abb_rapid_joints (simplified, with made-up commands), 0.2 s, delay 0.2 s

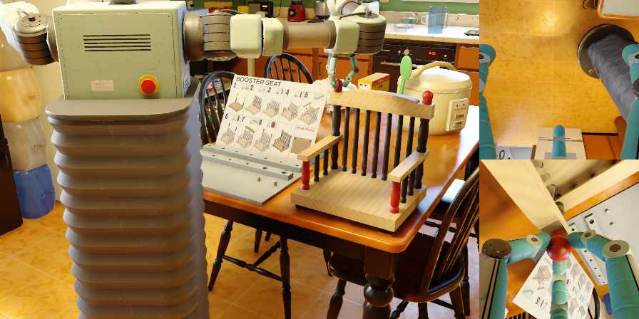R joints 71 85 -61 94 -135 125 59, 379 -566 342, -1 1 -100, 8 100 0, 23, tips 0 -20 146, 16 10 146, -17 10 146. L joints 114 43 -97 91 -114 122 -83, 511 253 464, 0 0 -100, 0 -100 0, 142, tips 0 82 147, 71 -41 147, -71 -41 147. Torso joints 471. Base. Camera -1219 -295 712, 93 2 -36, 2 -100 -2
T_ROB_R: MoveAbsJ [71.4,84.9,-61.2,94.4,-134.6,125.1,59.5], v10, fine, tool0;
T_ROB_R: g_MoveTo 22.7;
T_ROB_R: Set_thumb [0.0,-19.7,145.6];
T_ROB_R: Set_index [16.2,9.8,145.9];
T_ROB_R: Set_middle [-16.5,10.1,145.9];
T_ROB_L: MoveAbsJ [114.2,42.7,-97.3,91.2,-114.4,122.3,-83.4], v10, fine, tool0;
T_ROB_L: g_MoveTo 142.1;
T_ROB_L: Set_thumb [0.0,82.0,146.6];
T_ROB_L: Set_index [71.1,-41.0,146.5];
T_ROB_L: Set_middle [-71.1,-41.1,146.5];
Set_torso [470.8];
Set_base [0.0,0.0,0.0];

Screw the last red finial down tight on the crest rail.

T_ROB_R: MoveAbsJ [72.1,85.0,-61.5,94.3,-134.6,125.2,121.9], v20, fine, tool0;
T_ROB_R: g_MoveTo 7.8;
T_ROB_R: Set_thumb [0.0,2.2,133.7];
T_ROB_R: Set_index [-13.7,-5.4,124.9];
T_ROB_R: Set_middle [12.3,-7.8,124.9];
T_ROB_L: MoveAbsJ [114.1,42.7,-97.3,91.4,-114.4,122.3,-83.3], v10, fine, tool0;
Set_base [0.0,-0.1,0.0];
